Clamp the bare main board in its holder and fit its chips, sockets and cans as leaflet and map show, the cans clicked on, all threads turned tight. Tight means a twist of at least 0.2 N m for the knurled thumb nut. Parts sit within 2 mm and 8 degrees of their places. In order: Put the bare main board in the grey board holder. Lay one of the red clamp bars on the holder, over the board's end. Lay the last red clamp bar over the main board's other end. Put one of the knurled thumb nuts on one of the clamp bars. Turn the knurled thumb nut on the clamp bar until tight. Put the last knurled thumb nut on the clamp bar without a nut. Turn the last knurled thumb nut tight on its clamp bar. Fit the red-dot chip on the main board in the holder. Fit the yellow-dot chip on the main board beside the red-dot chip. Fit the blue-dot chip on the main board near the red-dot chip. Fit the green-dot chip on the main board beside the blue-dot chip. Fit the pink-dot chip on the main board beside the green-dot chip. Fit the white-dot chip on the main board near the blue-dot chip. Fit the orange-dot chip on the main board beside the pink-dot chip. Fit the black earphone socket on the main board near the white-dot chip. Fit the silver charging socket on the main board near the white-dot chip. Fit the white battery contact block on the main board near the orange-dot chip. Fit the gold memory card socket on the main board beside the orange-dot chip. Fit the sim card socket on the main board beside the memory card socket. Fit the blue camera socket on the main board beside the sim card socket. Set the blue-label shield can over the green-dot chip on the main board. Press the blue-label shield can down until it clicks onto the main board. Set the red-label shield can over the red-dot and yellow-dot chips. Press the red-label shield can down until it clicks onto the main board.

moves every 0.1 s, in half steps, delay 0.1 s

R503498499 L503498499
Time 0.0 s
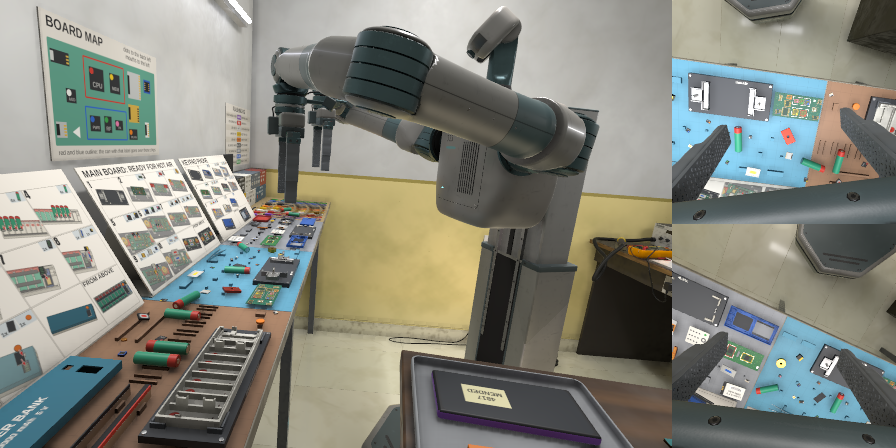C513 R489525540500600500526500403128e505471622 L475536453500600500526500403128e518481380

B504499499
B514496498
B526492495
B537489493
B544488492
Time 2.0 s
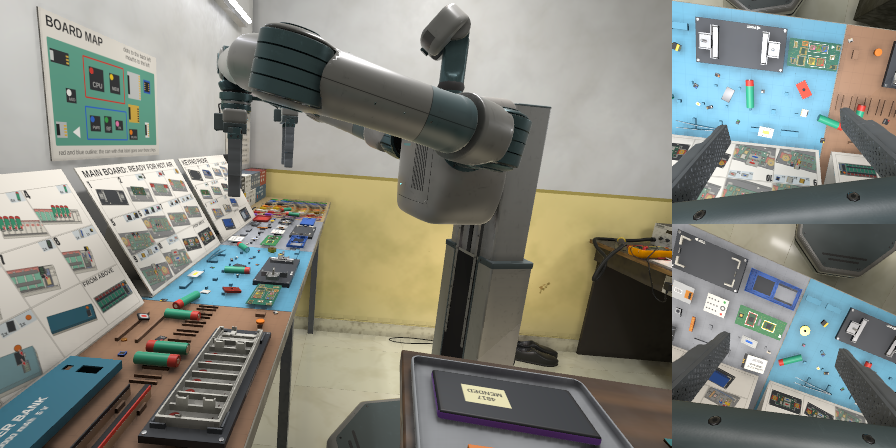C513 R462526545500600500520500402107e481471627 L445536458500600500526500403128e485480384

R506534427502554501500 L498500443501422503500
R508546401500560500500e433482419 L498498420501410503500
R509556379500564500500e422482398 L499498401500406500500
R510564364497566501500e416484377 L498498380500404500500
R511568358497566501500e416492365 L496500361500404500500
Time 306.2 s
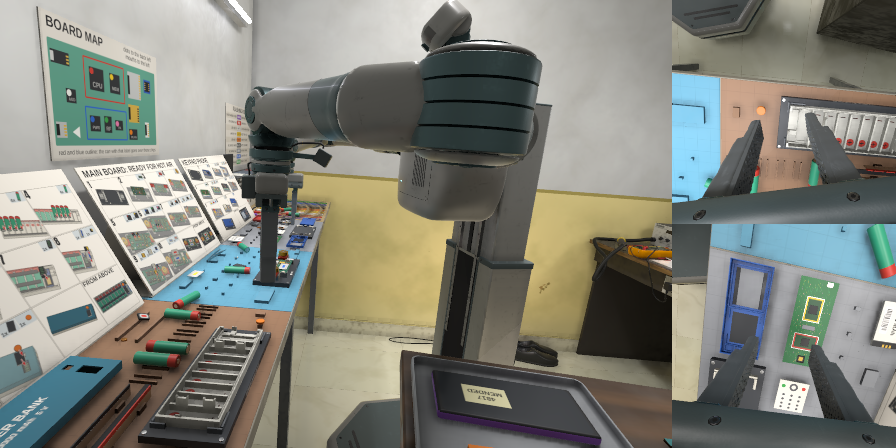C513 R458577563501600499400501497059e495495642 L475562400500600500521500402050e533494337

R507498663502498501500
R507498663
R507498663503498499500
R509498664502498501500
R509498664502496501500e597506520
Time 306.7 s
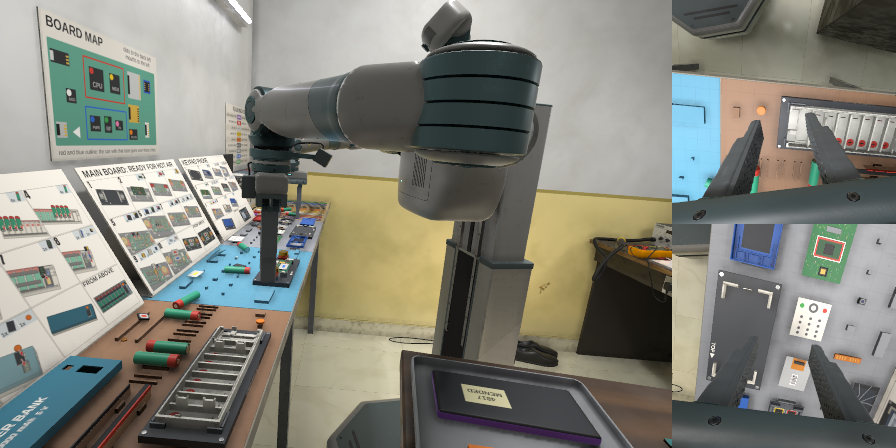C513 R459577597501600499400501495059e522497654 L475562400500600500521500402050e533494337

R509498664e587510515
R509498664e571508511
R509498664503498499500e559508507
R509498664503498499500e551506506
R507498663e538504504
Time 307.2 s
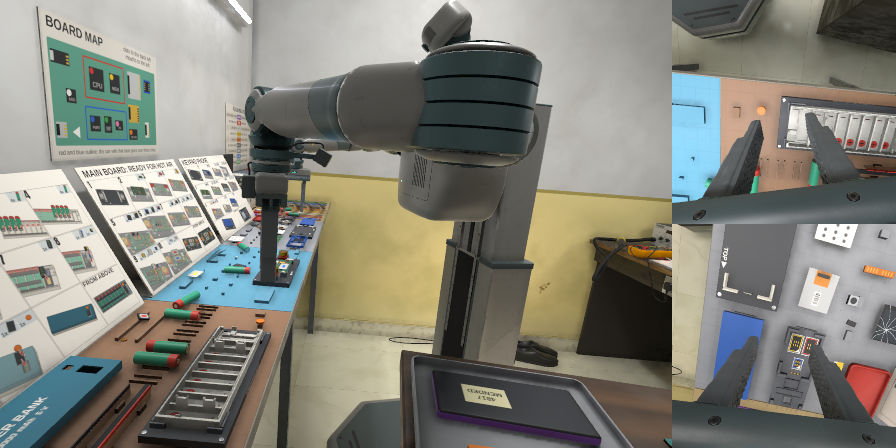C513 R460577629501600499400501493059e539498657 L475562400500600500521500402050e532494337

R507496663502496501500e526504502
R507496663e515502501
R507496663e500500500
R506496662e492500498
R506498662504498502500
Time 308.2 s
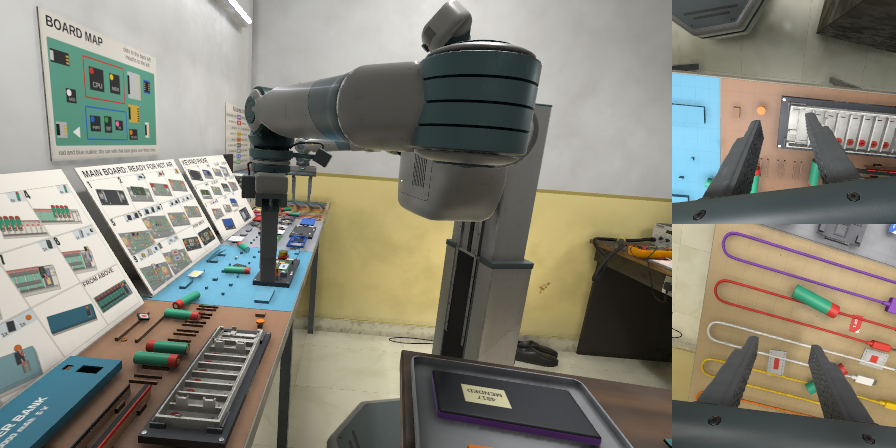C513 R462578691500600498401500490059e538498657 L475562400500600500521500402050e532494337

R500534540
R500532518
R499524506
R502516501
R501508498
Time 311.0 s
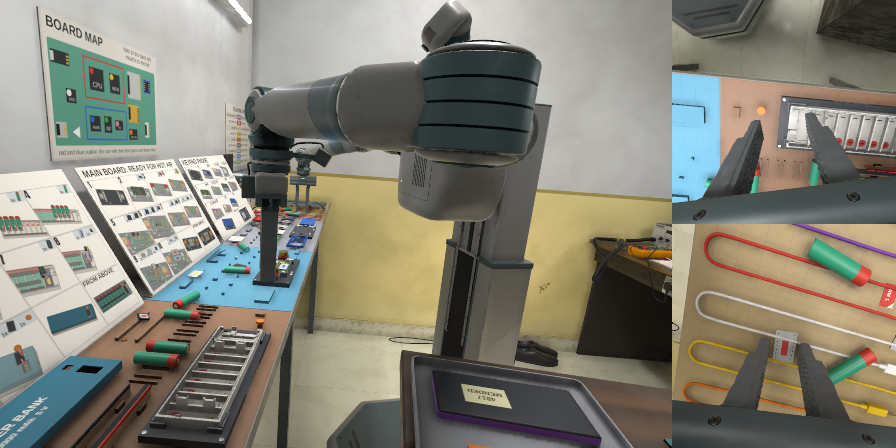C513 R462590699500600500401500489033e531498656 L475562400500600500521500402050e533494337

R501506498
hold
R504500497500500500500
hold
hold
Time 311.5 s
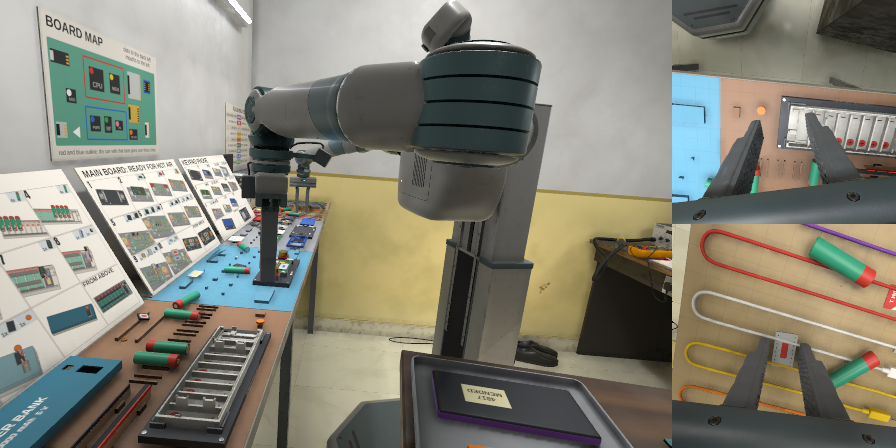C513 R462592699500600500401500488033e530498656 L475562400500600500521500402050e533494337

R501498498500500500467
hold
R503498499
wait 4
R503494499
R504488500
R503474499
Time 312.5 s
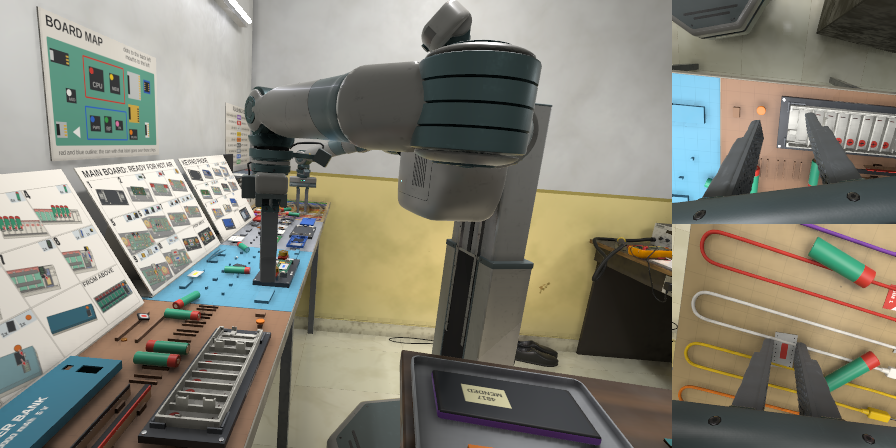C513 R462592699500600500401500488024e530498656 L475562400500600500521500402050e533494337

R504460497
R504448497
R504446497
R503454499
hold
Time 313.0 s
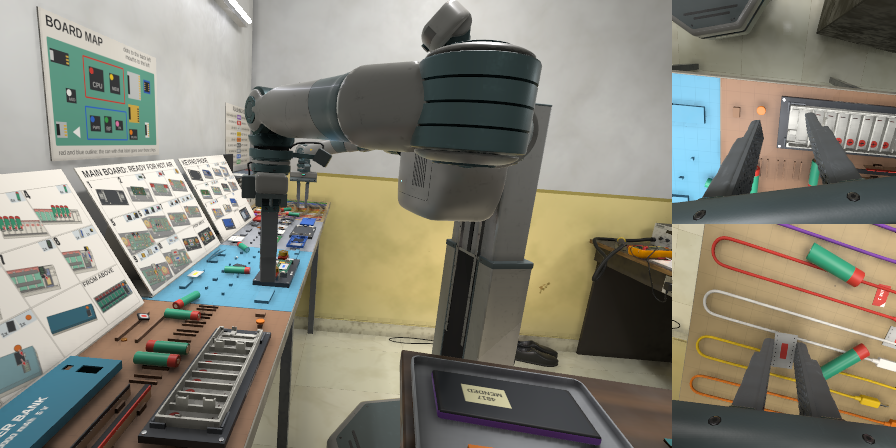C513 R462585699500600500401500489024e533498656 L475562400500600500521500402050e533494337

hold
hold
hold
R503480490e507508499
R503468477
R502462447499502502500
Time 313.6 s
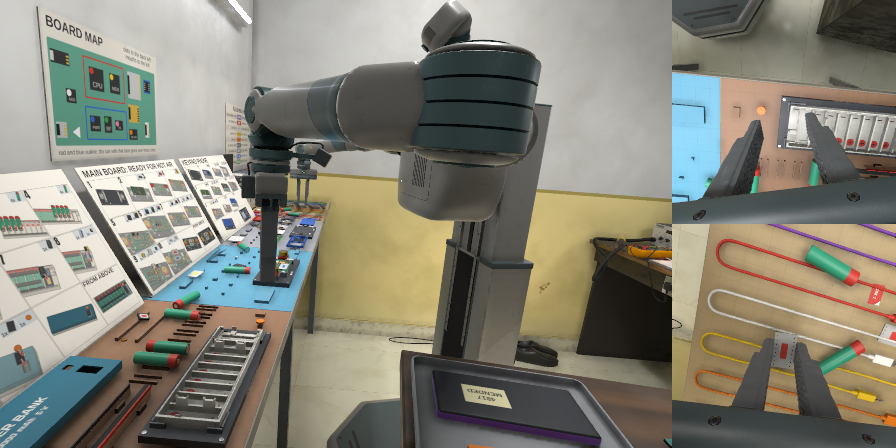C513 R462582699501600500401501488024e534498656 L475562400500600500521500402050e533494337

R504466417
R504476386
R503486360500502500500e547502504
R502492344e537506503
R503496338498504499500e526506502
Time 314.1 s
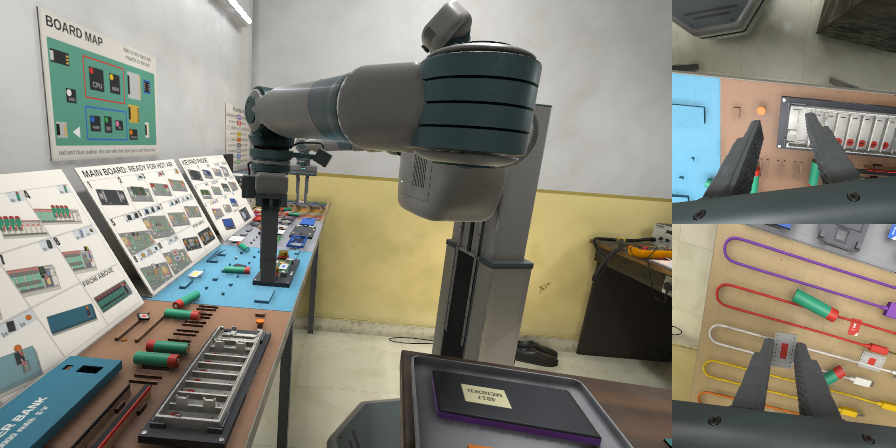C513 R462577687500600501401500489024e543498658 L475562400500600500521500402050e533495337

R503498334e515502501
R505498335e504500500
R503498334497502501500e496500500
R503498334497502501500e480498499
R503498334497504501500e468500497
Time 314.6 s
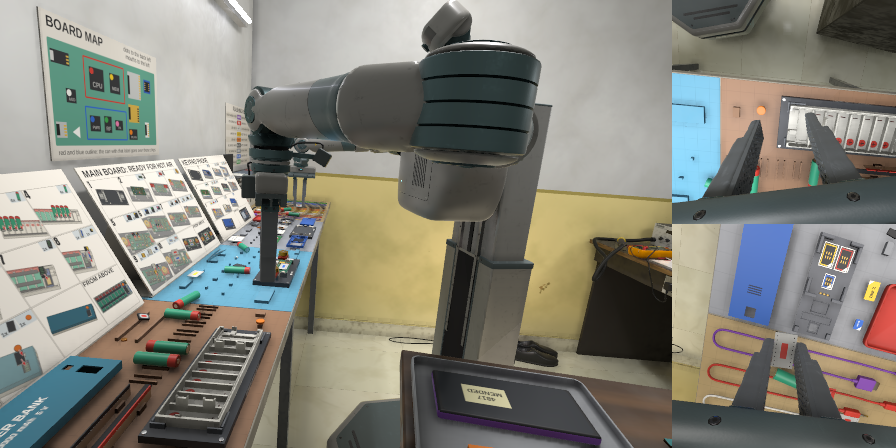C513 R462577656500600501400500491024e547499658 L475562400500600500522500402050e532494337

R503498334
R503498334
R503498334498502499500
R503498334498502499500
R503498334498504499500
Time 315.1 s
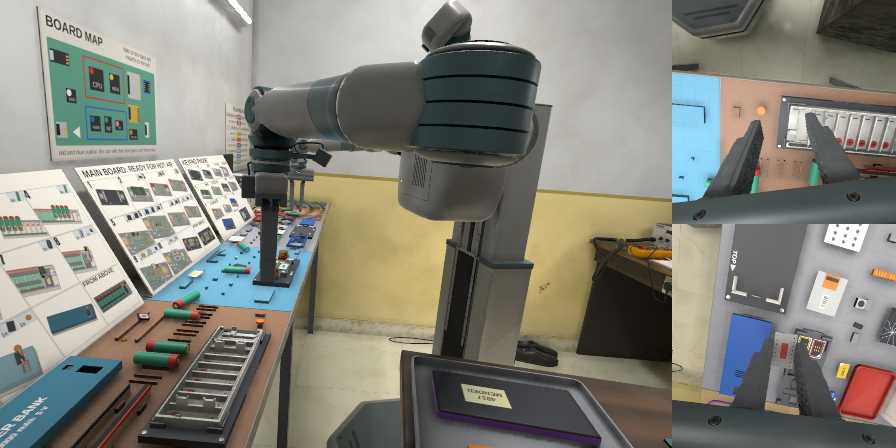C513 R463577622499600501400499493024e540498657 L475562400500600500521500402050e532494337

R503498334
R503498334
R503498334498502499500
R505498335e357494450
R504498336498502499500e350492438
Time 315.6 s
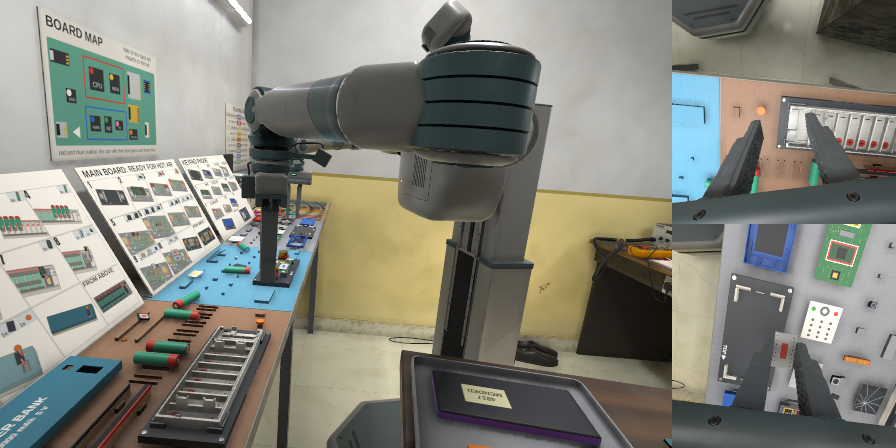C513 R463576590500600501400500495024e519497653 L475562400500600500521500402050e532494337

R504498336497502501500e347490425
R504498336497504501500e347490409
R504498336e345492395
R504498336
R504498336498502499500
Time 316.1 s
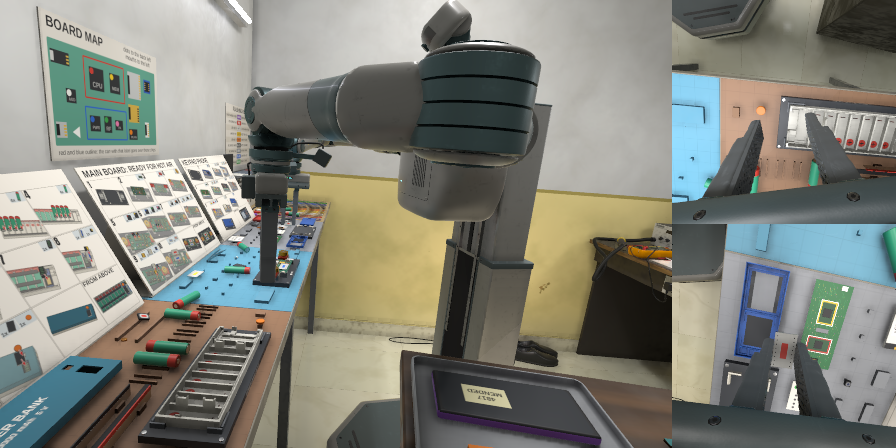C513 R463577559500600501400500497024e490495638 L475562400500600500521500402050e532494337

R504498336498502499500
R504498336498504499500e372504350
R504498336e385502341
R504498336e397500336
R504498336497502501500e411502334
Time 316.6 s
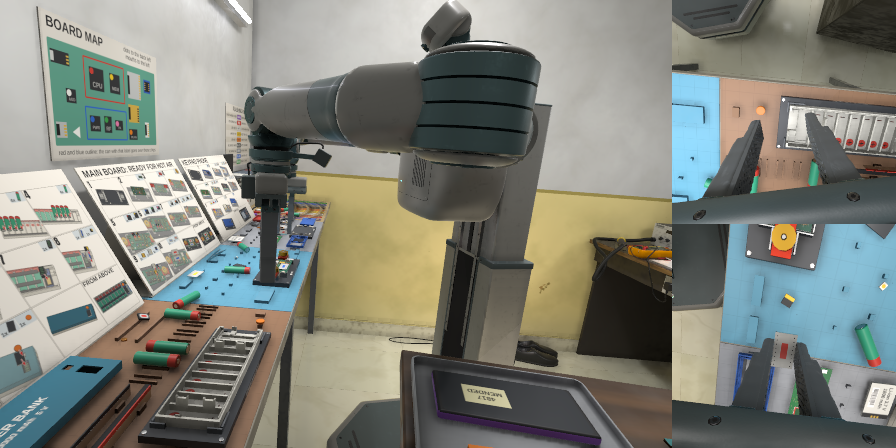C513 R464577528500600501400500499024e463495611 L475562400500600500521500402050e532494337

R503498338
R503502338499502502500
R503506343499504502500
R504516363
R505524393
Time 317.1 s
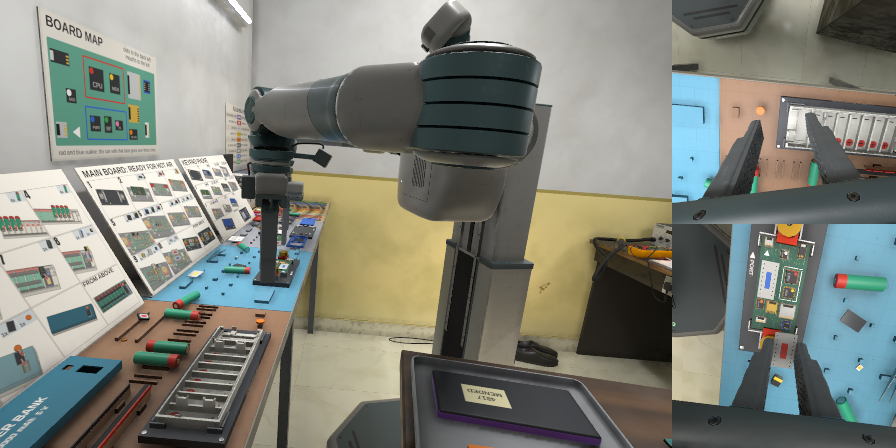C513 R464577496500600501400500501024e448496578 L475562400500600500521500402050e533494337

R504532430497502501500e489522429
R503534459
R502532483
R501526494
R501518498
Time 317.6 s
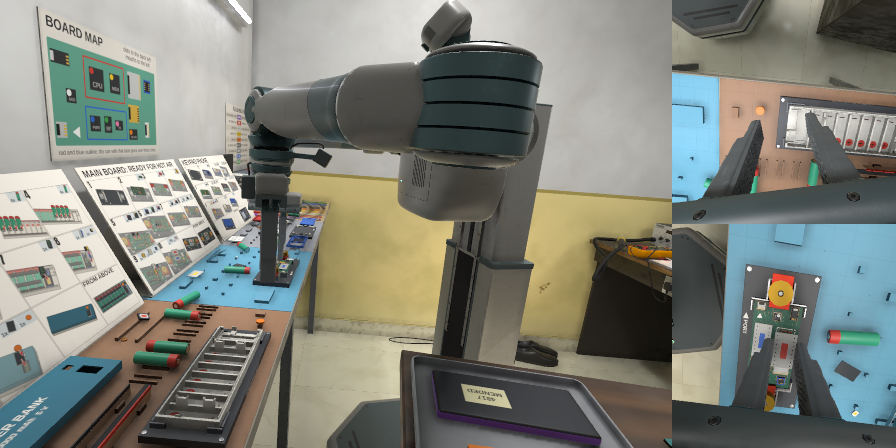C513 R465583481500600501400500502024e446500562 L475562400500600500522500402050e533494337

R502510501
hold
hold
R501500503
hold
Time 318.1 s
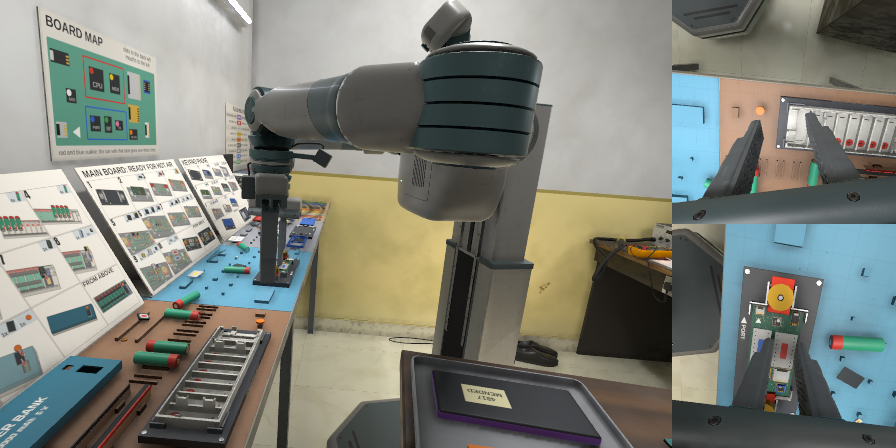C513 R465585481500600500400500502024e446502562 L475562400500600500521500402050e533494337

hold
hold
hold
hold
R503500504
R502500505
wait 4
R503500504
R503502504500502500500
R503504504
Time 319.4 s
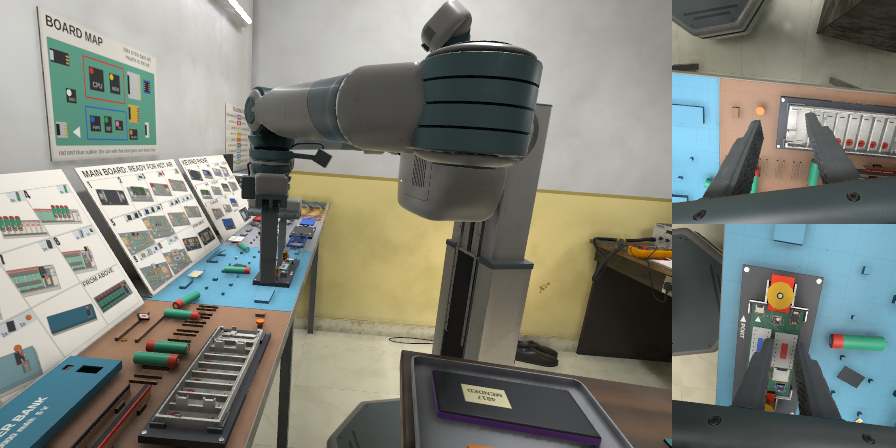C513 R465585481500600500400500502024e446502562 L475562400500600500521500402050e533494337

R501504503
hold
hold
hold
hold
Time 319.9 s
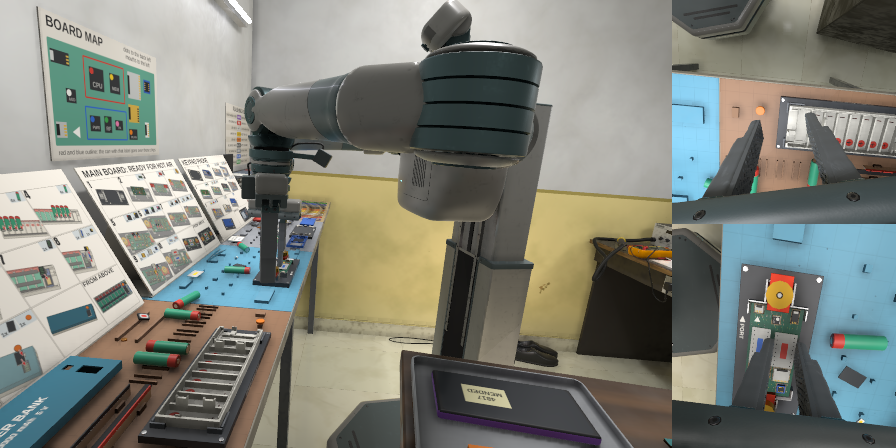C513 R464586481500600500400500503024e446503562 L475562400500600500521500402050e533494337

R504498502499500497500
hold
hold
hold
hold
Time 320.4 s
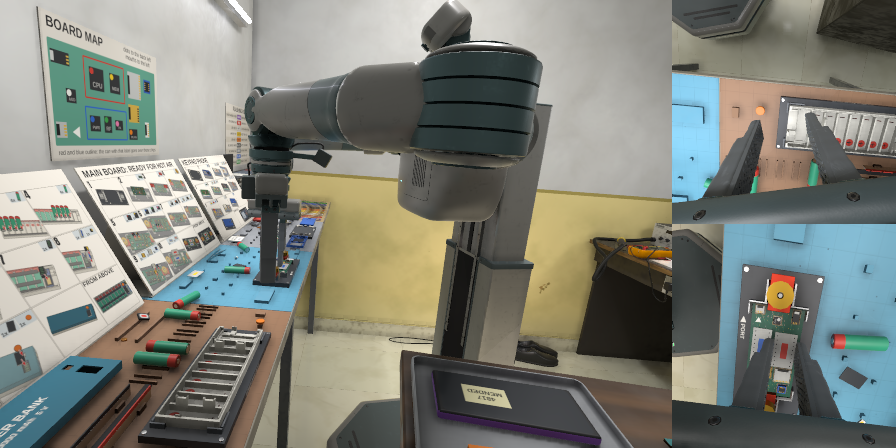C513 R465586481501600500400501503024e446503563 L475562400500600500521500402050e533494337

R501500503499500502500
hold
hold
R501498503
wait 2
R501498503500500500510
R502498501500500500504
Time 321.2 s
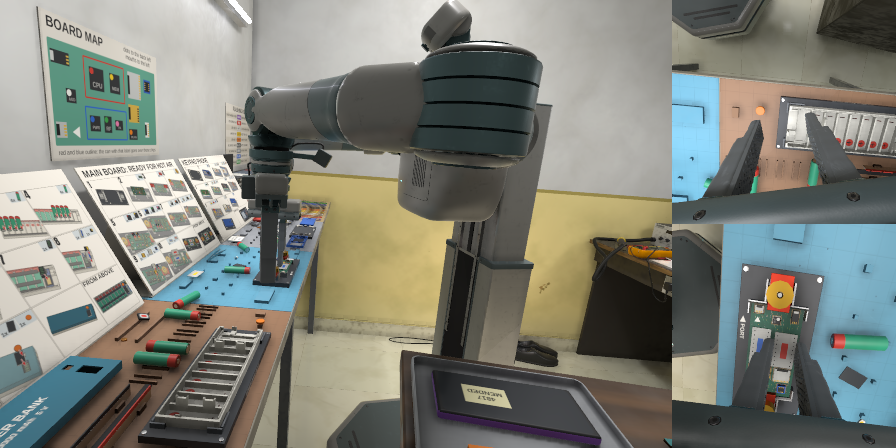C513 R465586481500600500400500503024e446503563 L475562400500600500521500402050e533494337

hold
hold
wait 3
R501496503
R501492503
hold
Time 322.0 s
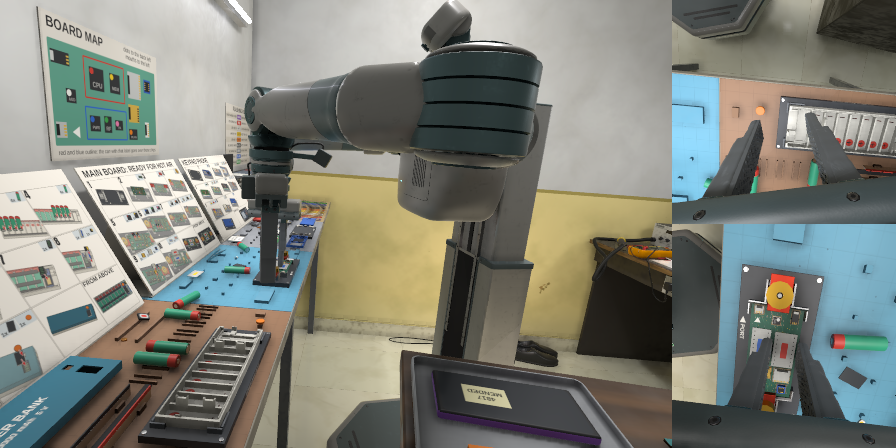C513 R465586481500600500400500503028e446503563 L475562400500600500521500402050e533494337

hold
hold
R501498503499500502480
hold
hold
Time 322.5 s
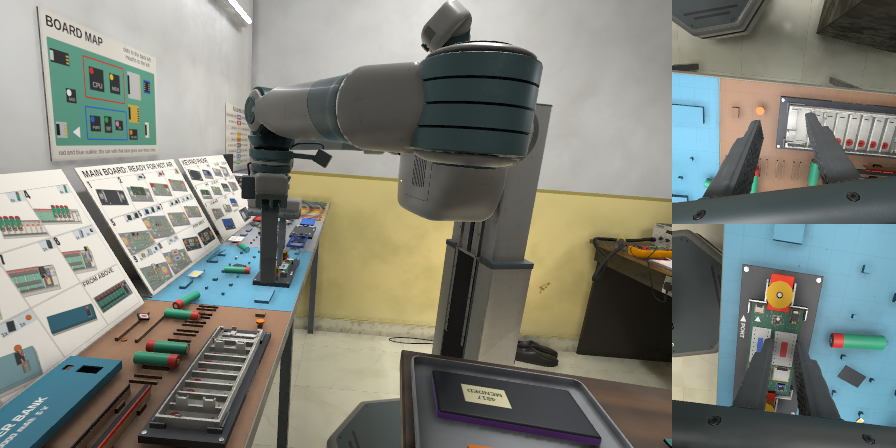C513 R465586481500600500400500503023e446502563 L475562400500600500521500402050e533494337

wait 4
R504500502
R504504502
R504506502
R501508503
R501508503
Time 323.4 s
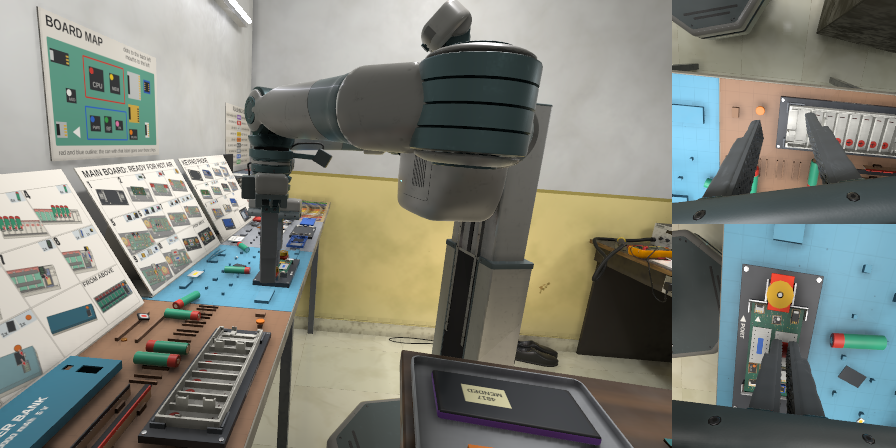C513 R465586481500600500400500503007e446503563 L475562400500600500521500402050e533494337

R501510503
R501512503
R501514503
R501516503
R501518503
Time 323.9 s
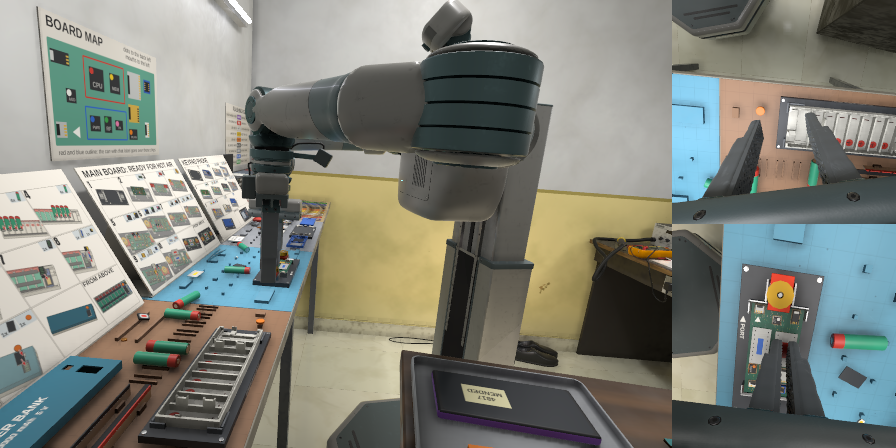C513 R465586481500600499400500503007e446503563 L475562400500600500521500402050e533494337

R501518503
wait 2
R501512503
R501506503
R501500503
R501494503
R501488503500500500500
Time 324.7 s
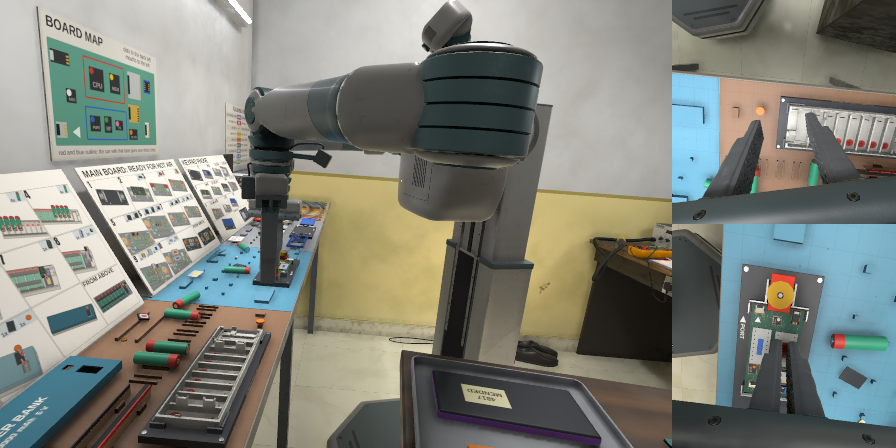C513 R465586481500600500400500503007e446503563 L475562400500600500521500402050e533494337

R501480503
R503470504
R503466504500500500540
R502464501500500500540
R500466500500500500540
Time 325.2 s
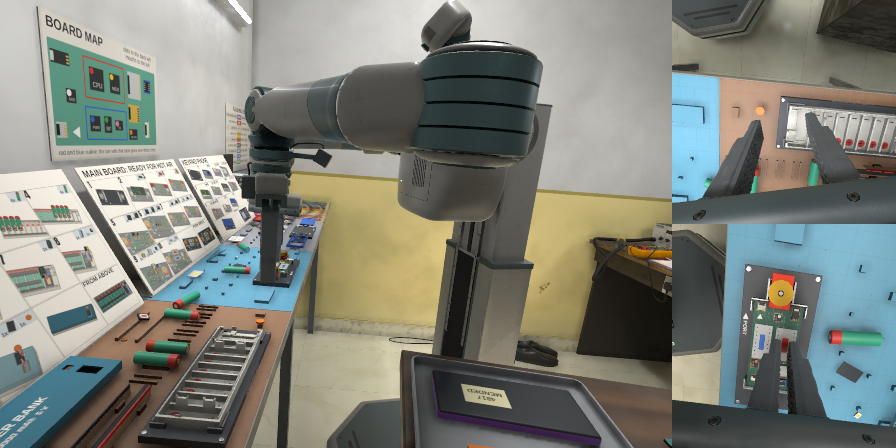C513 R465582482500600500400500503024e446501563 L475562400500600500522500402050e533494337

R502468501500500500540
R501472503500500500540
R501478503500500500513
hold
R501492503
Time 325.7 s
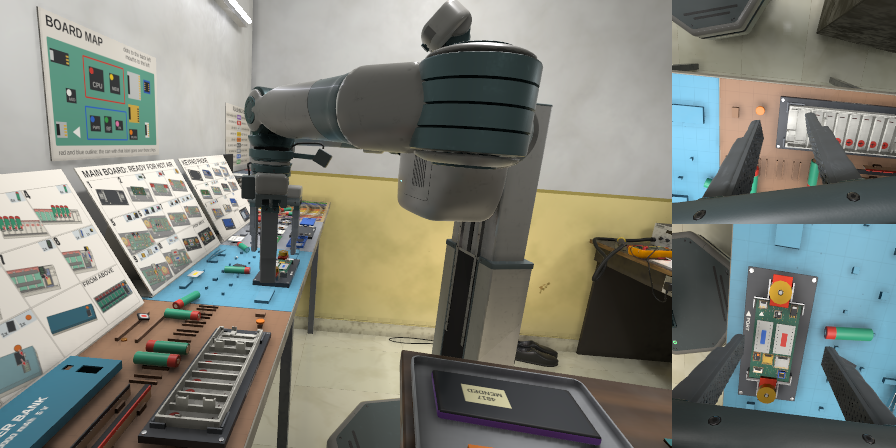C513 R465577481500600500400500503090e446498563 L475562400500600500522500402050e533494337

hold
hold
hold
R503486504
R504472506
R509452518
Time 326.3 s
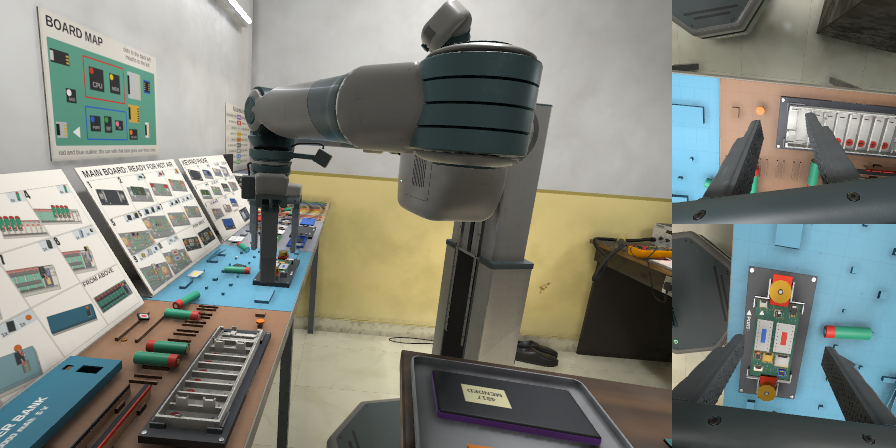C513 R464576481500600500400500503090e446497563 L475562400500600500521500402050e533494337

R513438536e506456532
R524426568
R531420594
R534428605
R533440599
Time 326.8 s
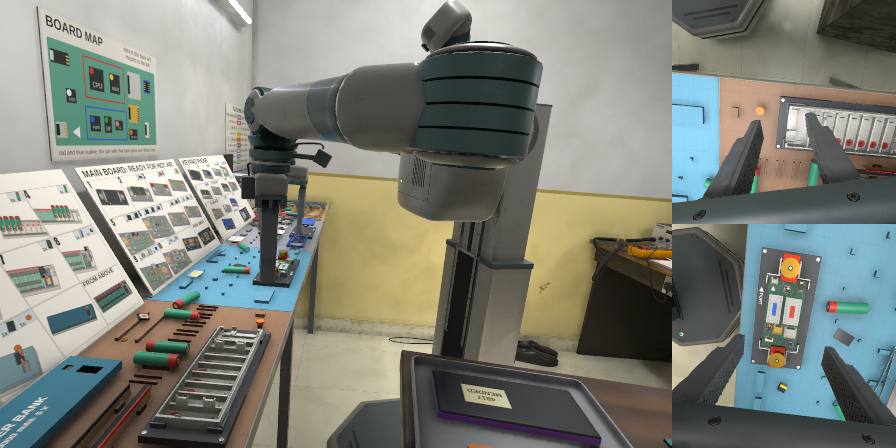C513 R468563491500600499400500503090e447489572 L475562400500600500521500402050e533494337

R527454581
R521466560
R517476542
R512484529
R507490517
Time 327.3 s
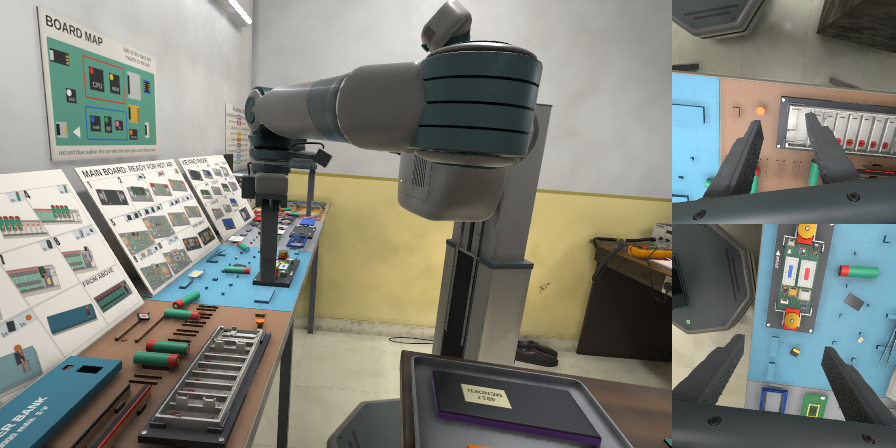C513 R472556505500600499400500503090e452484587 L475562400500600500522500402050e533494337

hold
hold
hold
hold
hold
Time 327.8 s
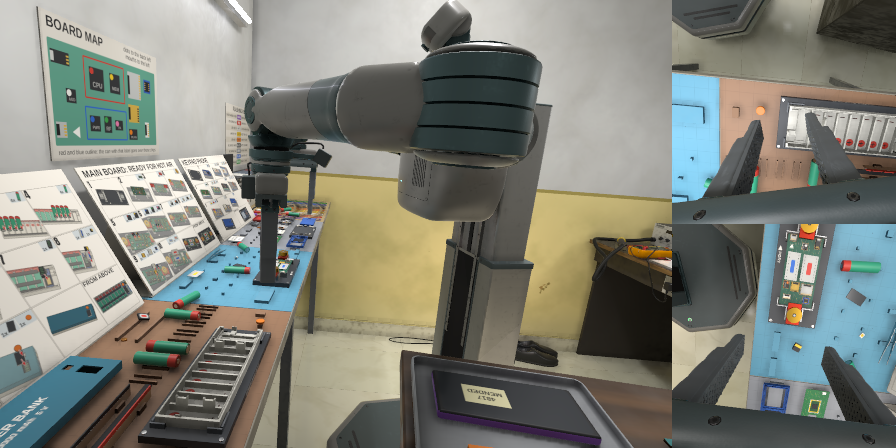C513 R472555506500600500400500503090e453483589 L475562400500600500521500402050e533494337

hold
hold
hold
hold
hold
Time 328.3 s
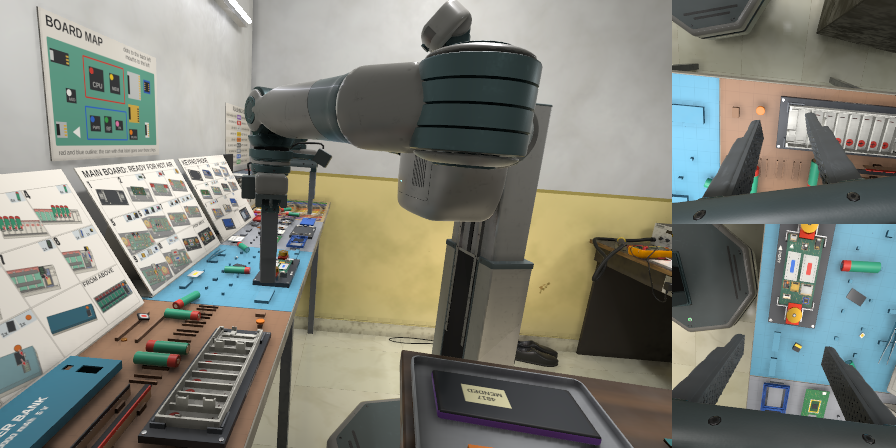C513 R472555506500600500400500503090e453483589 L475562400500600500521500402050e533494337

done
